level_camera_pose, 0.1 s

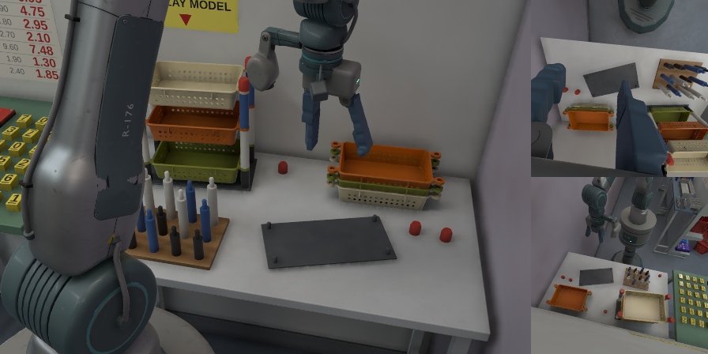R 92 517 818, 0 100 0, -92 0 40, 76. Base. Camera 849, 1 59 81, 100 -1 0
R523629454500600500408500540076 B500500500

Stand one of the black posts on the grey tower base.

R512632456500600500404500529047
